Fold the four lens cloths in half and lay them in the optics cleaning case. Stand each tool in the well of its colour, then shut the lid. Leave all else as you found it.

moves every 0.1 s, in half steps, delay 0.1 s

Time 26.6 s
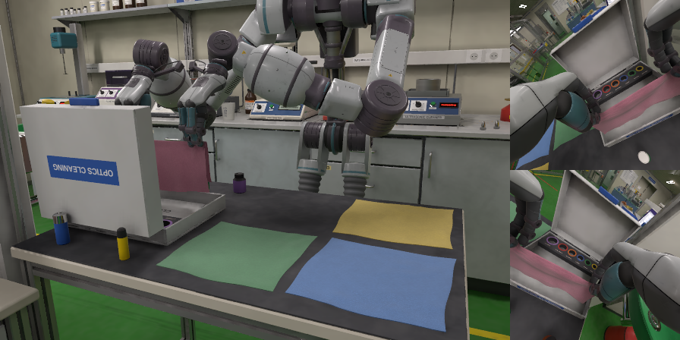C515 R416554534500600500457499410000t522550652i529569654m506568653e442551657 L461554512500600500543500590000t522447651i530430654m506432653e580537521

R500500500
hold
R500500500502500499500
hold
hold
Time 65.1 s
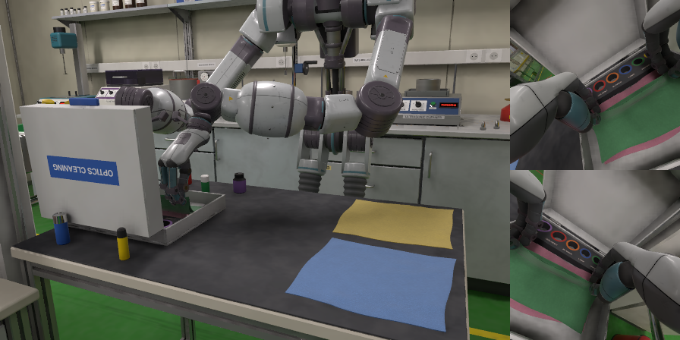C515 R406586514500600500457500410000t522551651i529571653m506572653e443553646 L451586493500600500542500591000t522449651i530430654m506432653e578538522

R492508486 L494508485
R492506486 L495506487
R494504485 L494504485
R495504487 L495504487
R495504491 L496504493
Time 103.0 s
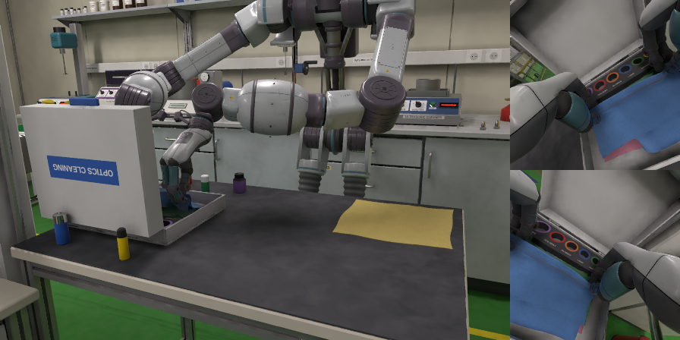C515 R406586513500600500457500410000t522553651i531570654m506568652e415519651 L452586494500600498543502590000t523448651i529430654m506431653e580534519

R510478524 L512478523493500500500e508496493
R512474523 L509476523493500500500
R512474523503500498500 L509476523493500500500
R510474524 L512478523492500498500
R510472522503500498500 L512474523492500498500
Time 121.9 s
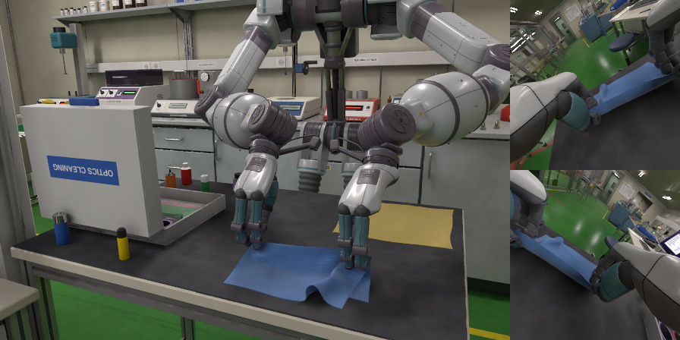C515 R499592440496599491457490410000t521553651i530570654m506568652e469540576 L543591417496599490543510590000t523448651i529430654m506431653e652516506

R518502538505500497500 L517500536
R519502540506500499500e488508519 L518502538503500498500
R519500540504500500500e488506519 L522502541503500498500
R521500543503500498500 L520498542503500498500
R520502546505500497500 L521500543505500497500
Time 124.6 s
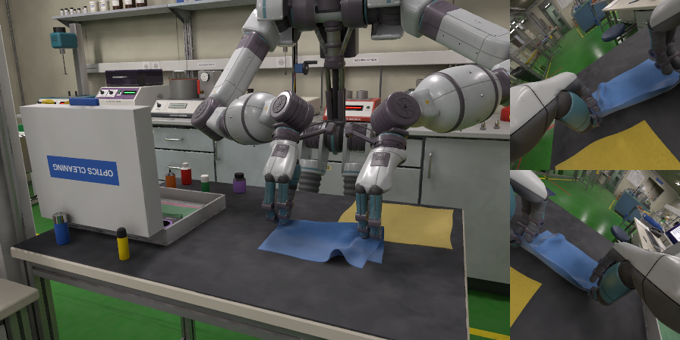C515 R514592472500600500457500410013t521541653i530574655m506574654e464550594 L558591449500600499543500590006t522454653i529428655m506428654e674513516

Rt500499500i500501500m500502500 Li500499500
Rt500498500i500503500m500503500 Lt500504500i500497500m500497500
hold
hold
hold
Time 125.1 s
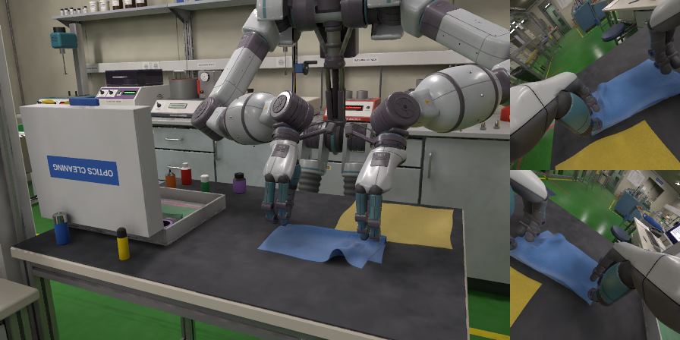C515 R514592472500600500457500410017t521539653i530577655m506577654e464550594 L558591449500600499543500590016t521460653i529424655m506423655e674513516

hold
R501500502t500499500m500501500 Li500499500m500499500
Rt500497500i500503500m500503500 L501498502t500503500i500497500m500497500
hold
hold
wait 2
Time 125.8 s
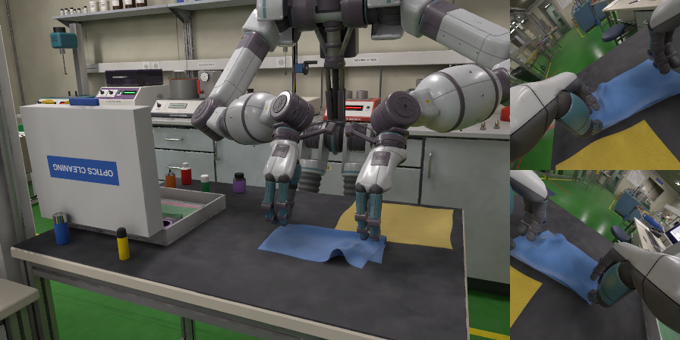C515 R514592472500600500457500410024t521536653i530580655m506580654e464550594 L559591449500600499543500590024t521464653i529420655m506420655e675513516

R500498500t501499500m500501500 Li500499500m500499500
R501496502t501497500i500502500m500503500 L501498502t501503500i500497500m500497500
R501494502t500499500i500501500m500501500 L502496503t501501500i500499500m500499500
R502494503t500496500i500504500m500503500 L502492503t500504500i500497500m500497500
R500492504t500499500i500501500m500501500 L503490505t500501500i500499500m500499500
R501488506t500496500i500504500m500504500 L501488506t500504500i500496500m500496500
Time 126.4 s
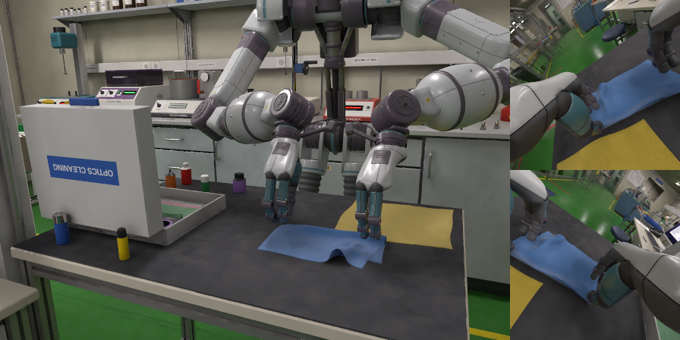C515 R515590473500600500457500410030t521533653i530583655m506583654e463550594 L559590449500600499543501590029t521467653i530417655m506417655e675513516

R503484505t500499500i500501500m500501500 L503486505t500501500i500499500m500499500
R506480503t500496500i500504500m500504500 L506480506t500504500i500496500m500496500
R508476502t500499500i500500499m500501500 L510474506t500501500i500499500m500499500
R513470502t500496500i500503500m500503500 L515468505t500504500i500496500m500496500
R517464501t500499500i500501500m500501500e501488483 L519466505t500501500i500500499m500499500e521472499
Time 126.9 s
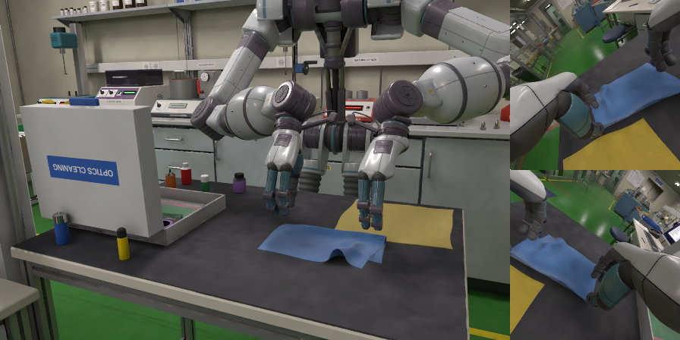C515 R516585474500600500457500410036t521530653i530586654m506587655e463550593 L561585451500600499543501590036t521470653i530414655m506413655e678511516

R519462500t500496500i500504500m500504500 L519464505t500504500i500497500m500497500
R518464499t500499500i500501500m500501500 L520466502t500501500i500499500m500499500
R513474499t500496500i500504500m500503500 L513474502t500504500i500496500m500496500
R509482499t500496500i500504500m500504500 L509482499t500504500i500496500m500496500
R504492500 L504490500i500496500
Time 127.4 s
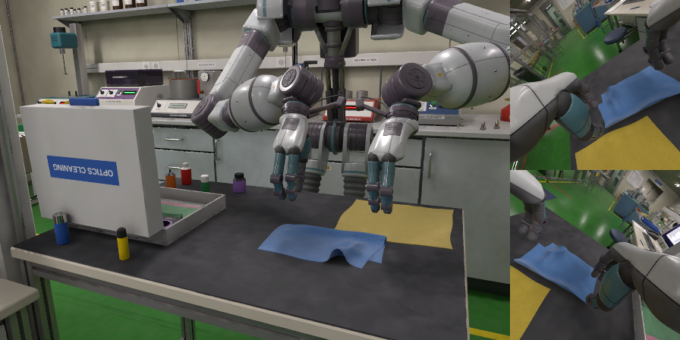C515 R520576474500600500457500410044t521526653i530590655m506590655e464548590 L565576452500600499543501590044t521474653i530410655m506409655e683504517

hold
hold
hold
R509500504 L509502504
R520502507t501499500i500501500 L520504507t501501500m500499500
R536504514 L536504514i500499500
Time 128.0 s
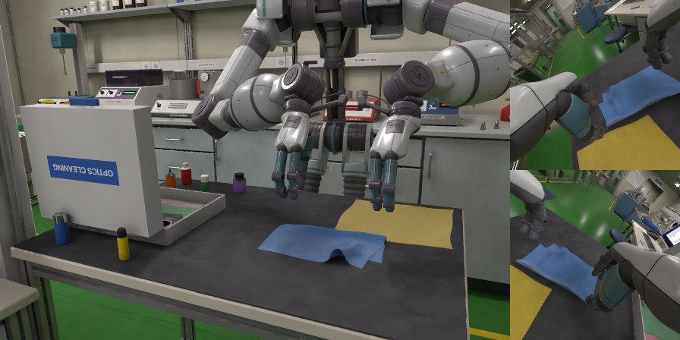C515 R522576474500600500457500410049t521523653i530593655m506593655e465548589 L567576452500600499543500590049t521477653i530407655m506407655e684503517

R549506520 L550506517
R561508524t500499500m500501500 L561508520t500501500
R567508528i500501500e531512493 L565510524t500501500
R570510528t500499500 L566512526
R567512528 L564514525
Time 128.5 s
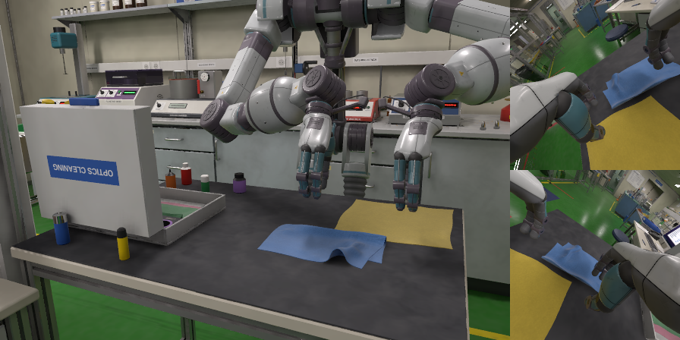C515 R536578480500600500457500410051t521522653i530594655m506594655e472551588 L581578458500600499543501590051t521478653i530406655m506406655e695498524

R557514526 L558514524
R548512523 L548514523
R540514520 L538514522
R534518522 L533520520
R531522521 L530522519
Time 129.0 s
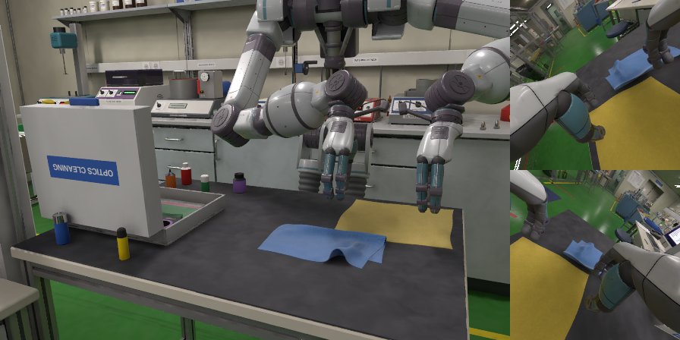C515 R550581487500600500457500410052t521522653i530594655m506594655e480555589 L595581464500600499543501590051t521478653i530406655m506406655e705491533

R528526520498500501500e511510507 L528526520
R527528519 L527528519
R526528520 L526528517
R522526517 L522526517
R517522513 L520522514
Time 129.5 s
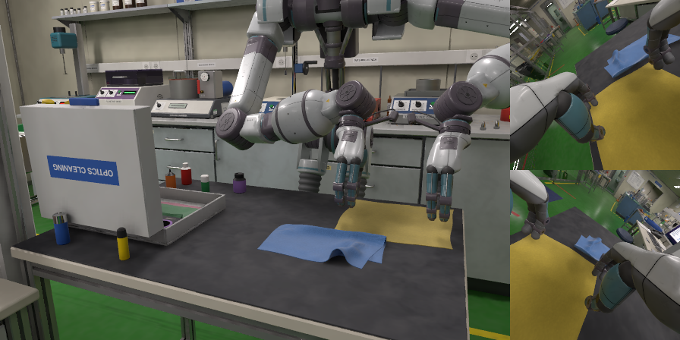C515 R558588492500600499457499410052t521522653i530594655m506594655e484559591 L602588469500600499543501590051t521478653i530406655m506406655e710489537

R514516508 L512516509
R510512506 L508510505
L504506502
hold
L500500500
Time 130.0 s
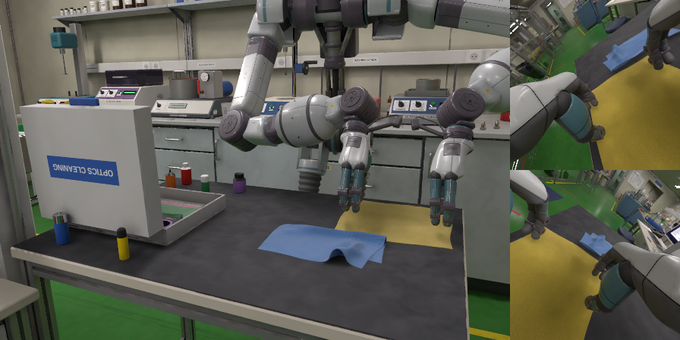C515 R560592494500600499457499410052t521522653i530594655m506594655e486560593 L605592471500600499543501590051t521478653i530406655m506406655e711488538

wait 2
R498506501 L499506503
R496512500 L498512504
R496518500 L498516504
R496518500 L498516504
R497518502 L498514504
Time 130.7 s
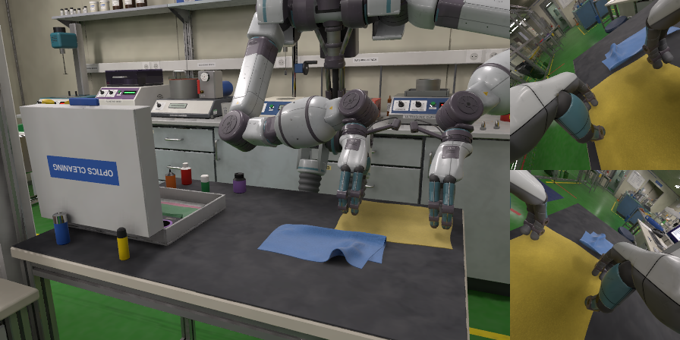C515 R560593494500600499457499410052t521522653i530594655m506594655e486561594 L604593471500600499543500590051t521478653i530406655m506406655e710489538

R498514501 L499512503e498500497
R500512500 L500510500
R500510500 L500508500
R500508500502500499500e496498498 L501508502
R500506500 L501508502m500499500
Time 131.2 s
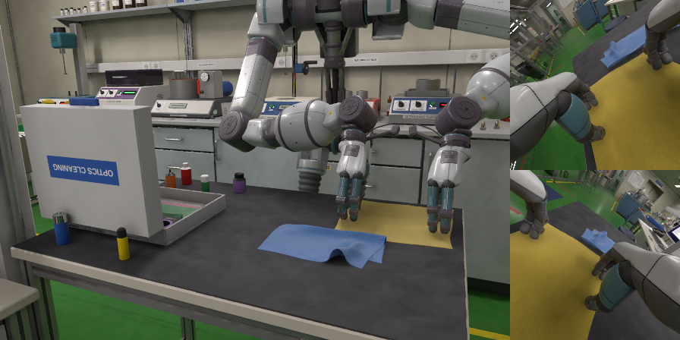C515 R559597494500600499457499410052t521522653i530594655m506594655e486562596 L604596472500600499543501590052t521478653i530406655m506406655e710490538

Rt500499500 Lt500501500
R500506500
hold
L500508500m501499500
Rt500501500i500498500m500498500 Lt500499500i500501500m501501500
Rt500503500i500497500 L500508500499500503500t500497500i500503500m500501500
Rt501507499i500495499m500497499 Lt501493500i500505500m500502500
Rt501511499i500493499m500496499 Lt501489499i500507499m500504500
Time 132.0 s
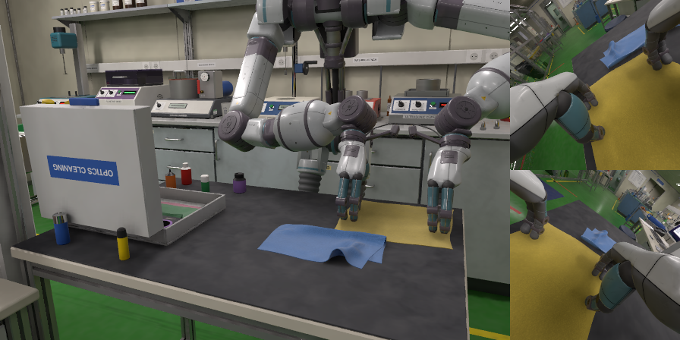C515 R559597494501600500457500410051t521522653i530594655m505594655e485561595 L604596472500600499543501590051t521478653i530407655m506406654e710490538

Rt501513498i500493499m500495499 Lt501487498i500507498m500505499
Rt502518497i499491499m500494499 Lt502484498i500508499m500506499
Rt502519496i499490498m500493499 Lt502484497i500507499m500507499
Rm500493499 Lt502483497i500507499m500506499
Rt500503500i500497500 Lt501489498m500505499
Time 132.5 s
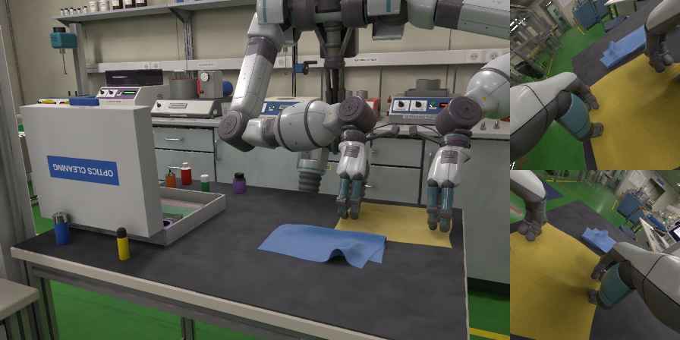C515 R559598494500600500457500410025t523540650i529582653m506588653e485561595 L604597472500600500543500590031t522467652i530419653m506412653e710490538

Rt499496502i501501501m500497500 L500504500t500498500i500501500m500503500
Rt499494503m500498501 Lt499502501i500498501m500502501
Rt499494502i500502501 Lt499504501
Lt499504502i500498501
Rt499495501i500502501m500499500 Lt499505502i500497501m500500501
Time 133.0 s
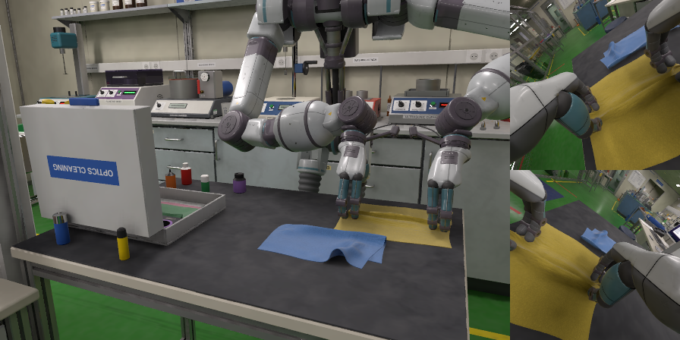C515 R559598494500600499457499410021t522541651i530579653m505584654e485561595 L604597472499600499543501590021t522460651i530421653m506416653e710490538

Rt499492502i500504501m500501501 Lt499507502i500496501m500498501
Rt499491502i500505501m500502501 Lt499509502i500495501
Rt499491502 Lt499510502
Rt499490501i500503500 Lt499511501i500496500m500497500
Rt499489501i500503500m500502500 Lt499512501
Rt499489501 Lt499512501i500497500m500498500
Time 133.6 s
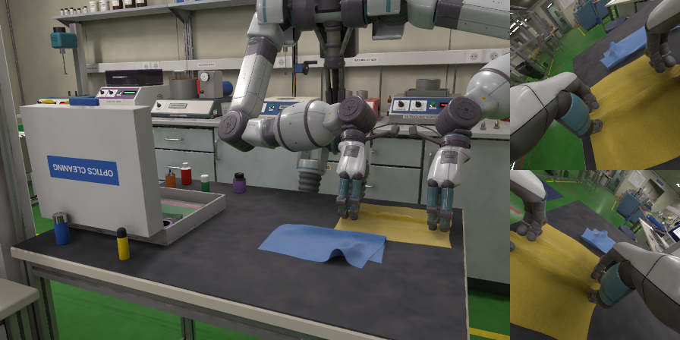C515 R559597494500600499457500410029t522536652i530585655m506585654e485561595 L604597472499600499543501590028t522463652i530415654m506415654e710490538

Rt500495501i500499500m500499500 Lt500506502i500500501m500500501
Rt500500501i500499500m500499500 Lt500501501i500501500
Rt501506499i500495499m500497499 Lt501493499i500505499m500502499
Rt501512497i500492498m500496498 Lt501485496i500511497m500506498
Rt502516496i500490498m500494499 Lt502483495i500511497m500507498
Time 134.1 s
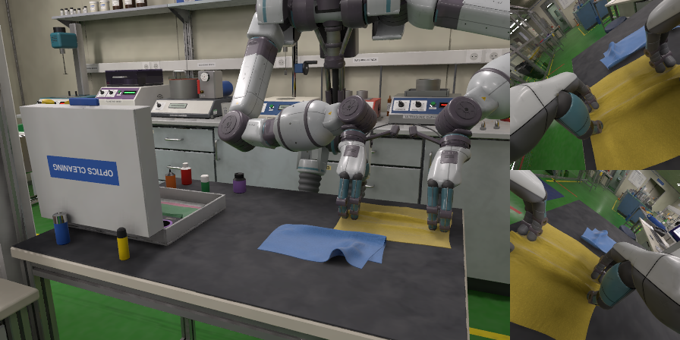C515 R559597494501600500457500410030t521534653i530584654m506585654e485561595 L604596472499600499543501590030t521465652i530416654m506414654e710490538

Rt502518495i500490498m500494499 Lt502482495i500510498m500506499
Rt501512497i500493498 Lt501491498
Rt500504499i500497499m500496499 Lt500498500i500503500m500503500
Rt500499501i500499500m500497500 Lt499502501
Lt499502502
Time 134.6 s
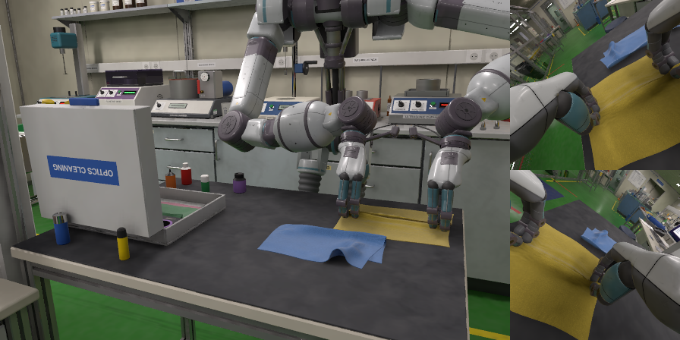C515 R559598494500600500457500410003t523552648i530573652m506577652e485561595 L604597472499600499543501590002t523447648i530428652m506422653e710491538

Rt499497502i500500501 Lt499504503i500499501m500501501
Rt499496502i500501501 Lt499505502i500498501
Rt499495502i500502501m500500501 Lt499506502i500498501
Rt499495502i500502501
Rt499494502i500503501 Lt500504502i500497502
Rt499494502 Lt500505502m500500501
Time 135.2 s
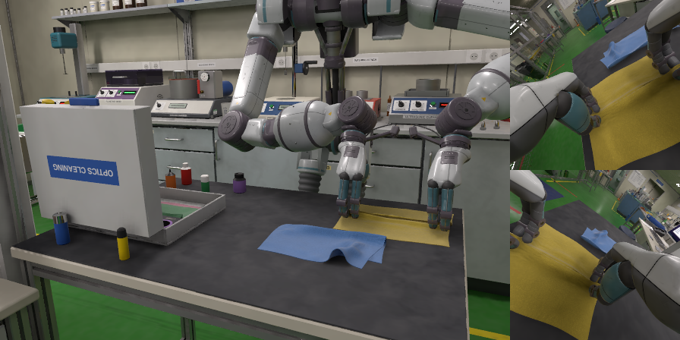C515 R559598494500600499457500410009t522547651i530575653m506576653e485561595 L604597472499600499543502590008t522453651i530426653m506423654e710490538

Ri500502501 Li500497501
Lt500505501
Rm500500501 Li500499501
Rt500495502i500502501m500501501 Lt500503501i500499500
Rt500501500i500498499m500499500 Lt500499500i500501500m500501500
Rt501507498i500494498m500497499 Lt500495499i500503499m500502499
Rt501513496i500490497m500495498 Lt501491497i500506498m500503498
Rt502518493i500488496m501493497 Lt502484495i500510497m500506498
Lt502484494i500510496
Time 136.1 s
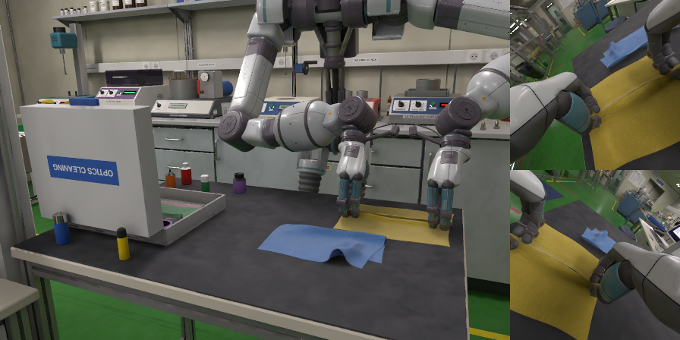C515 R559598494500600499457500410002t522551650i530571653m506575653e485561595 L604597472499600499543501590006t522453651i530428653m506424653e710490538

Rt502515494i500489496m500495498 Lt502484494i500510496m500505499
Lt502484494i499511496
Rt501516494m500495498 Lm501504499
Ri499488496 Lt502483494i500512496
Rm501495499 Lm500504499
Lt502483493i500513495
Rt501517493m500494498 Lt502482493i499514495m500505498
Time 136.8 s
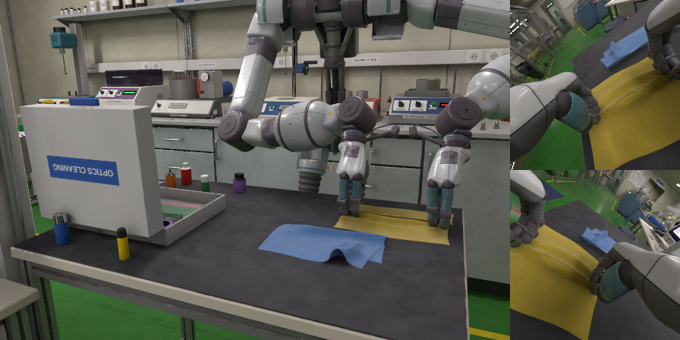C515 R559598494500600499457500410000t523551651i530571653m506572653e485561595 L604597472499600499543501590000t522447651i530429653m506429653e710490538

Ri500487495
R500502500
Lm500505498
hold
Li499514495
hold
R499500498 L502502499t502481492
R499496498 L502500499m501505498
R500490500 L501494497
R500484500 L499486498502500499500
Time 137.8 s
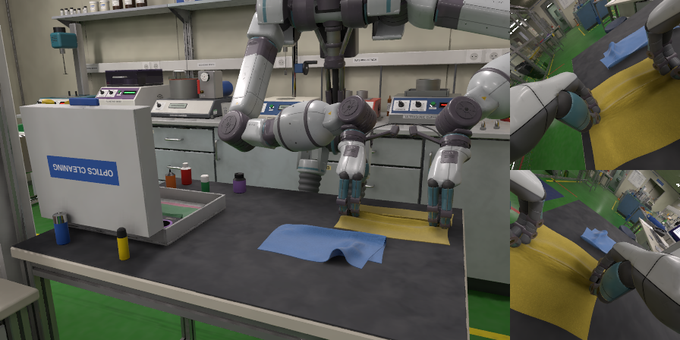C515 R559597494500600500457500410000t523551651i530571653m506571653e485561595 L604596472499600499543501590000t522448651i529430654m506430653e710490538

R500478500 L499480498
R500476500 L500476500i500514494
R500474500 L500474500
R500472500 L500472500
R500468500 L500470500
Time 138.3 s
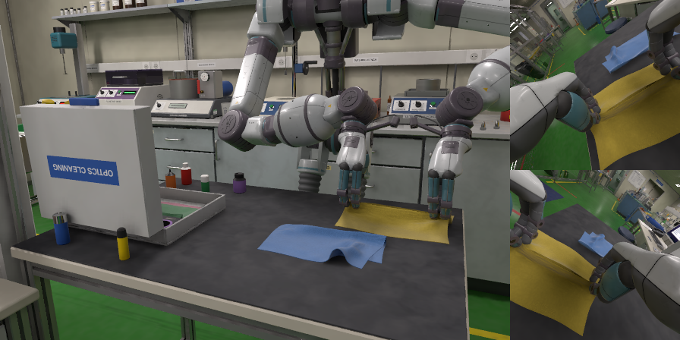C515 R559591494500600500457500410000t523552651i530571653m506569652e485560594 L604590472499600500543501590000t522447651i530430653m506431652e711487538

R500464500e497488483 L500466500i499514495
R500462500 L500460500
R500458500 L502458499
R500456500503500501500 L500456500
R499452498 L500452500
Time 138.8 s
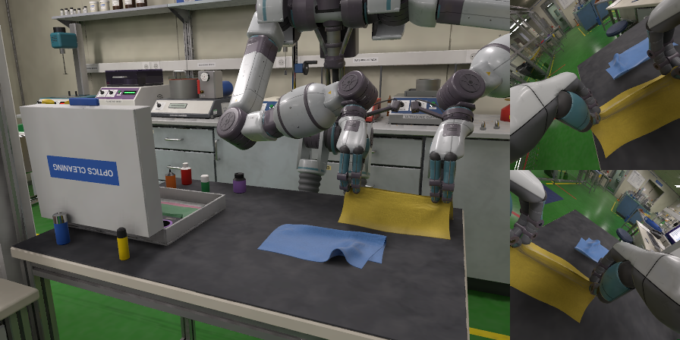C515 R559580494500600500457500410000t523552651i530571653m506569652e485558590 L604580472499600500543500590000t522448651i529431654m506431652e713482539

R499452498 L502452499
R500456500e497486479 L500456500m500504498
R500456500t501517493 L500456500
R499456498 L500456500
R495458496 L496458498
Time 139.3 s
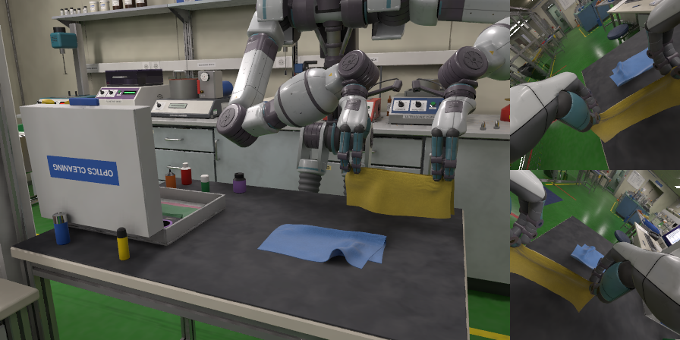C515 R559568494500600500457500410000t523552651i530571653m506569652e486555585 L604567472499600500543501590000t522448651i529431654m506431652e715477541

R490458494 L490458494
R481458491 L483458491
R474458487 L475458489
R474464487e482482485 L472464489
R479474492 L478472490
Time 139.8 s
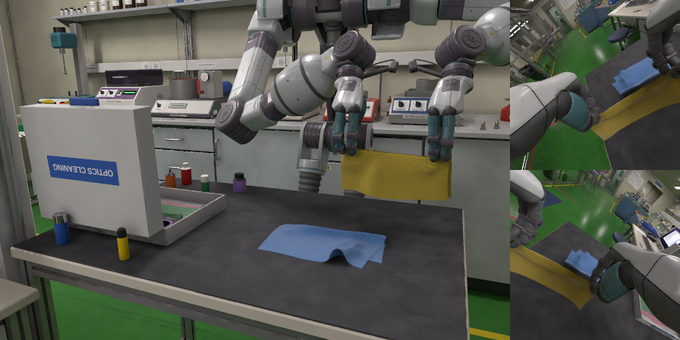C515 R555556492500600500457500410000t523552651i530571653m506569652e485551580 L599556470499600500543501590000t522448651i529431654m506431652e715475540

R485484495 L487486494
L496494498
hold
hold
hold
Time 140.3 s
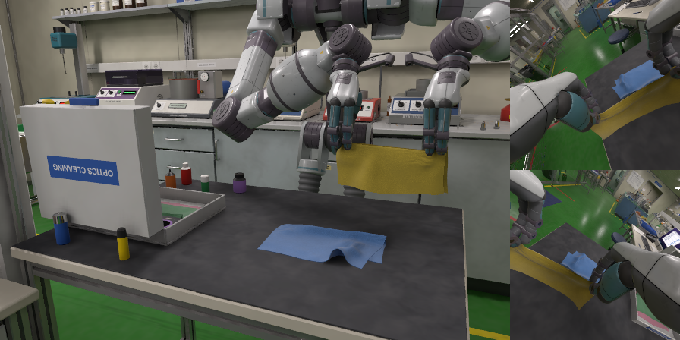C515 R552553491500600500457500410000t523552651i530571653m506569652e483549579 L597553469499600500543500590000t522448651i529431654m506431652e713477538

hold
hold
hold
R491500501 L492500502
R481500504 L481500504
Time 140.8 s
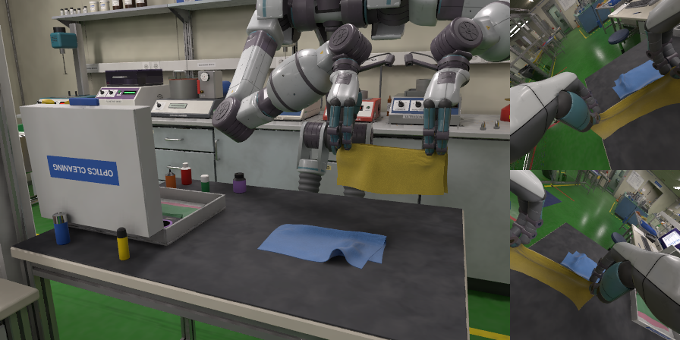C515 R552554491500600500457500410000t523552651i530571653m506569652e483549579 L597553469499600500543500590000t522448651i529431654m506431652e713477538

R466500509 L465500507499500498500
R451500511 L453500511e474526471
R436500514 L439502515e464534463
R427500518 L430500518e455542459
R422500521 L420502522
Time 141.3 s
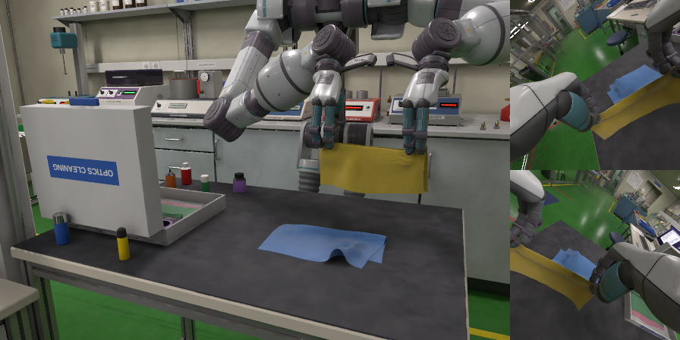C515 R540554493500600500457500410000t523552651i530571653m506569652e475550584 L585553472500600500543500590000t522448651i529431654m506431652e707483532

R415496522e434494549 L415498522
R413502526500500500500e431494552 L416502527
R413500526e435492555 L414502528
R417500528e440492556 L417500528
R420498529e443490557 L420500529
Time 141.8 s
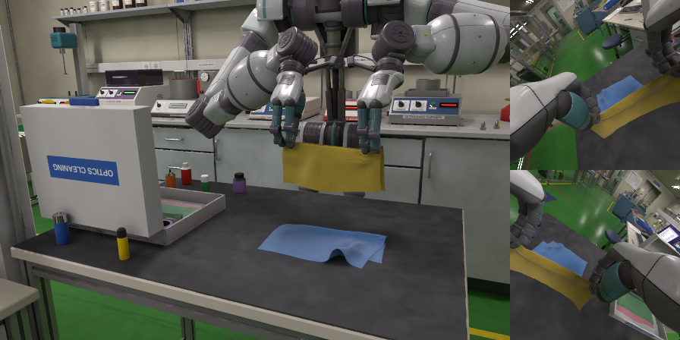C515 R520553499500600500457500410000t523552651i530571653m506569652e458548597 L565553478500600500543500590000t522448651i529431654m506431652e691497520

R422500530e446490558 L425502530
R423500531e448488561 L426500532
R423502534e448484566 L423500534
R419500536e446480569 L417500537
R413502538 L413500538
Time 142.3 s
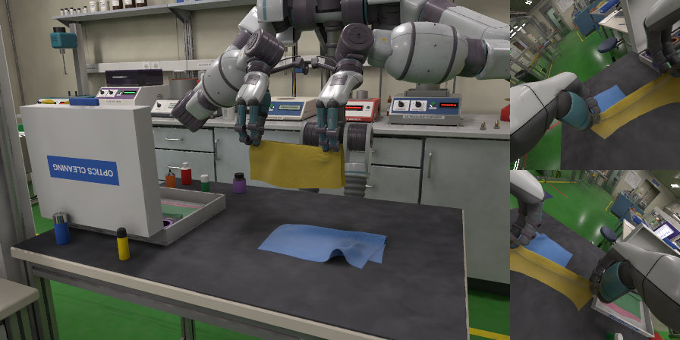C515 R497553508500600500457500410000t523552651i530571653m506569652e443545614 L541553487500600500543500591000t522448651i529431654m506431652e671508511

R411502539 L411502539
R410500540 L412502540e401530477
R412500540 L411500541e400524480
R412500540 L411498539e399524486
R411500539 L414502539e402524491
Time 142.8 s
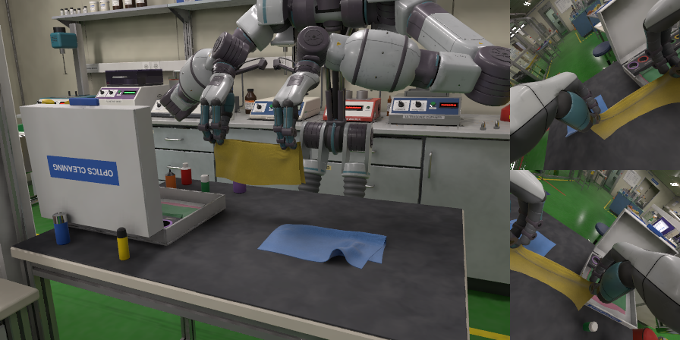C515 R473553519500600500457500410000t523552651i530571653m506569652e430538635 L517553498500600500543500590000t522448651i529431654m506431652e644518505

R416504538 L417502540e405522496
R417500537 L417500537e407516499
R423500534 L423500534e412512501
R429502533 L430502535e419512504
R435502531 L435502531e428510508
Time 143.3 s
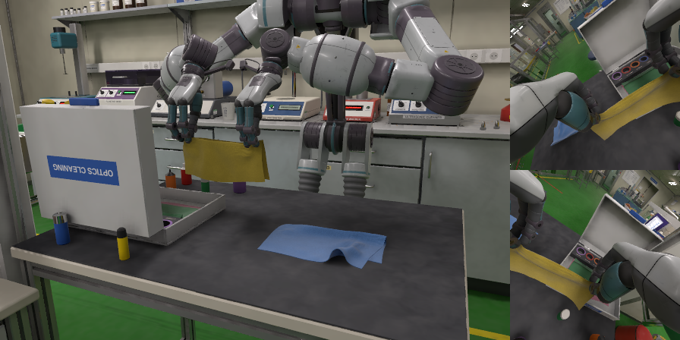C515 R451554529500600500457500410000t523552651i530571653m506569652e420526655 L495554508500600500543500591000t522448651i529431654m506431652e618522504

R440500528 L440500528e435506508
R444502526 L445500525e440504508
R447506524 L448506526e445508509
R449504523 L447504524e446506511
R450504525 L450504525e447504513
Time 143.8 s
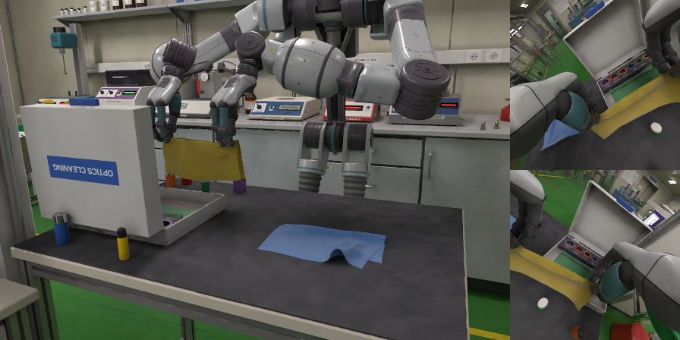C515 R435554536500600500457500410000t523552651i530571653m506569652e415515669 L480554515500600500543500590000t522448651i529431654m506431652e600525506

R451508524 L453508523e452504512
R455508522 L455506522e456504512
R460510519 L462508518e463504512
R467510515 L468510517e470504513
R477510512 L477512512e480504509
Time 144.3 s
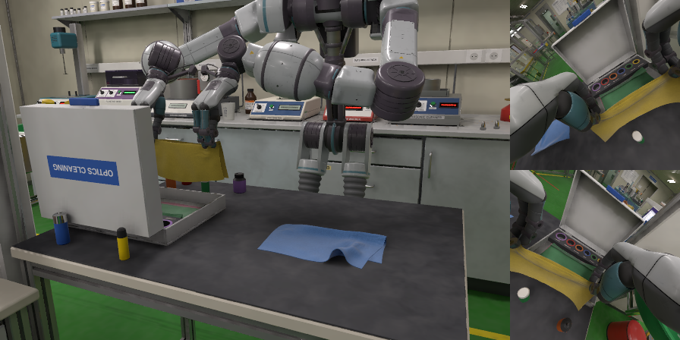C515 R423557542500600500457500410000t523552651i530571653m506569652e412505679 L468556521501600500543500590000t522448651i529431654m506431652e587526509

R486512508 L486512508
R493516504 L495516503
R496516500 L498516501
R498522501 L500522500
R500526500 L500526500
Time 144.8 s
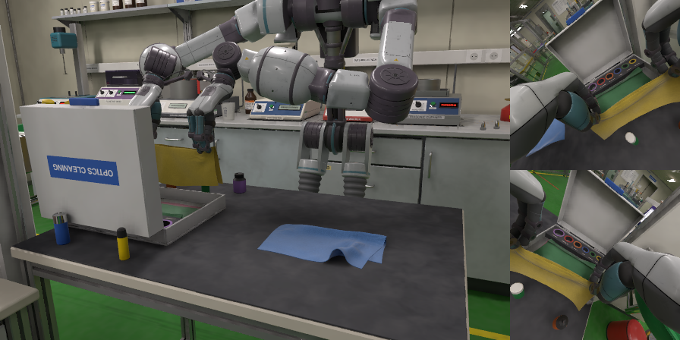C515 R420560544500600500457500410000t523552651i530571653m506569652e412503681 L465560522500600499543500590000t522448651i529431654m506431652e584527512

R500528500 L500528500
R500524500 L500524500
R500520500 L500520500
R500512500 L500514500
R500506500
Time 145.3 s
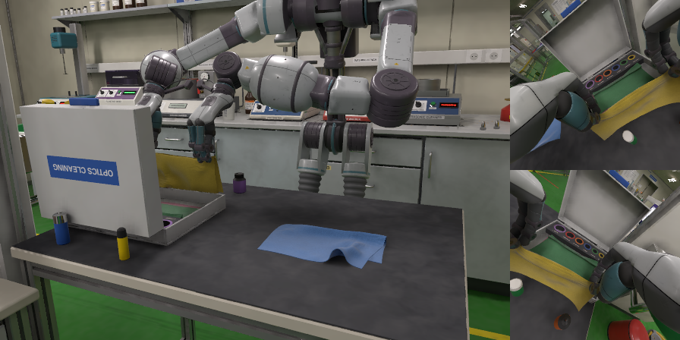C515 R420567544500600500457500410000t523552651i530571653m506569652e413506682 L465567522500600499543500590000t522448651i529431654m506431652e585530513

hold
hold
hold
hold
hold
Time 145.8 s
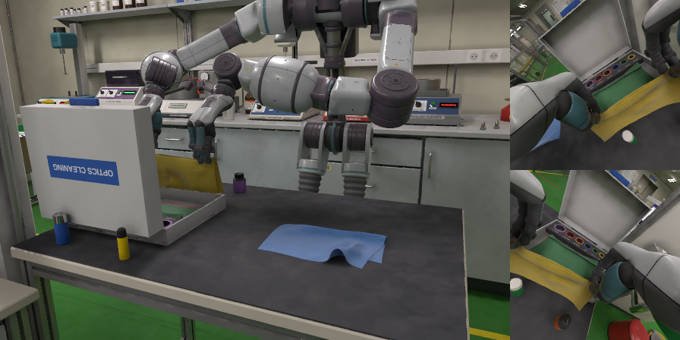C515 R420567544500600500457500410000t523552651i530571653m506569652e413507682 L465567522500600499543500590000t522448651i529431654m506431652e586530513

hold
hold
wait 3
R498500497 L498500497
R495502491 L495502491
R493504483 L493504483e499492494
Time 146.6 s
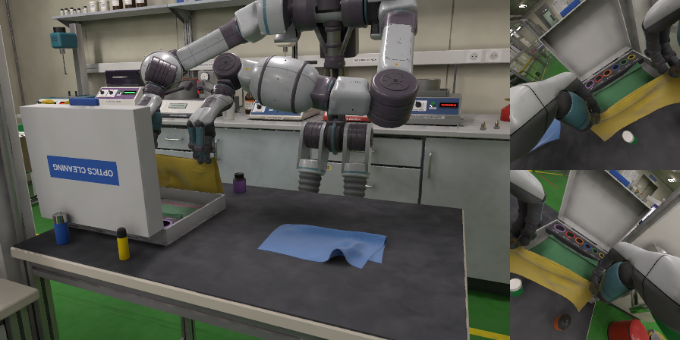C515 R420567543500600500457500410000t523552651i530571653m506569652e413507681 L465567522500600499543500590000t522448651i529431654m506431652e586530513

R488504477 L488504477e498490492
R488504472 L488504472e497492495
R487506470 L487506470e498494497
R486506473 L488506472
R486506473 L487506475
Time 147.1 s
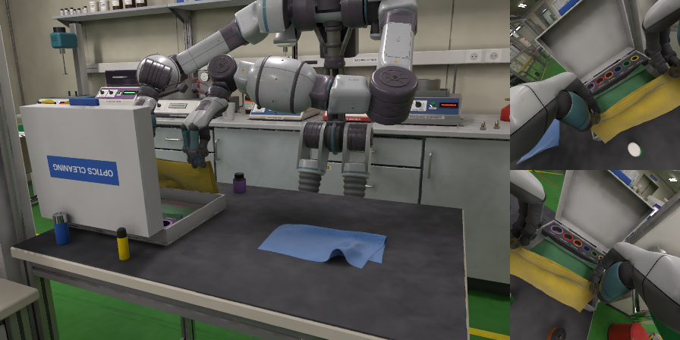C515 R417569537500600500457500410000t523552651i530571653m506569652e414512676 L462569515500600500543500590000t522448651i529431654m506431652e585528512

R488506477 L488508477
R490508478 L490508478
R490510478 L490510478
R490512478 L490510478
R492512479 L491512477
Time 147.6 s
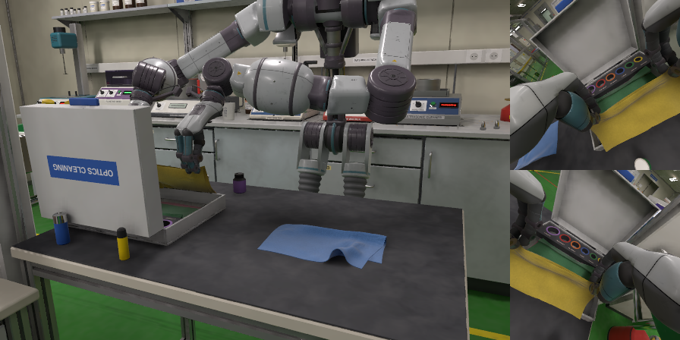C515 R414571530500600500457500410000t523552651i530571653m506569652e416517670 L459571509500600500543500590000t522448651i529431654m506431652e583528512

R491514480 L492512479
R491512480 L491514480
R491512480 L491514480e496494498
R491514480 L491516480
R491518480 L491514480
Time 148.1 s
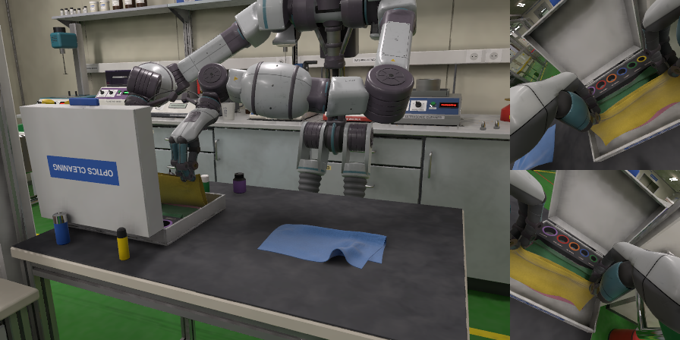C515 R412574525500600500457500410000t523552651i530571653m506569652e417521664 L456574504500600500543500590000t522448651i529431654m506431652e582527512

R491518480 L491518480
R490516478 L491516480
R491516480 L492518479
R492518482 L492518482
R492516482 L492516482
